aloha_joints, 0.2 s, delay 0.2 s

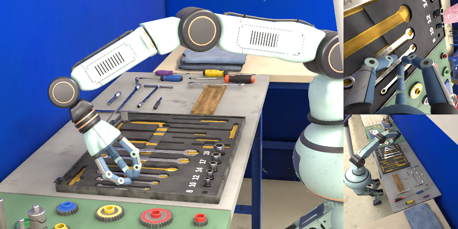R joints -30 60 47 13 96 -92, 418 339 826, -59 1 -81, -41 86 30, 14, tips 0 -17 146, 10 5 144, -15 8 145. Torso joints 197. Base. Camera 20 1507 1423, 23 -91 -34, -97 -23 -5
[-0.516, 1.039, 0.813, 0.221, 1.679, -1.607, 0.10, 0.000, -0.017, 0.146, 0.010, 0.005, 0.144, -0.015, 0.008, 0.145, 0.197, 0.000, 0.000, 0.000]

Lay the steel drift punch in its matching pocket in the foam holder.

[-0.522, 0.975, 0.803, 0.225, 1.749, -1.584, 0.14, 0.000, -0.018, 0.146, 0.015, 0.008, 0.146, -0.016, 0.009, 0.147, 0.197, 0.000, 0.000, 0.000]
